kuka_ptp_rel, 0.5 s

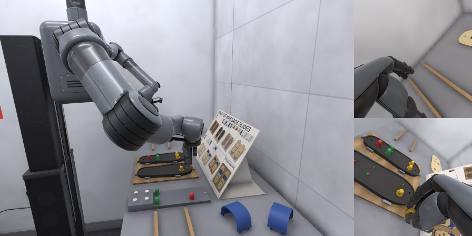R joints 23 52 -62 114 54 -42 -16, 424 -66 90, 0 0 -100, 28 96 0, 6, tips 17 35 123, 25 58 124, 6 58 125, -14 43 56. L joints 60 98 -97 127 -141 72 -50, 360 404 173, 0 1 -100, -40 -92 -1, 96, tips 17 12 122, 29 -106 124, 6 -107 125, -13 -40 67. Torso joints 816. Base. Camera 174 -812 479, 26 94 -23, 96 -27 -3

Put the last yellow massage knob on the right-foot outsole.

R: PTP_REL {A1 -1.09, A2 -18.12, A3 -2.92, A4 -8.70, A5 -19.91, A6 -4.92, A7 15.46}
R: GRIP(0.0)
L: PTP_REL {A1 0.03, A2 -0.06, A3 0.02, A4 0.04, A5 0.01, A6 0.13, A7 0.04}
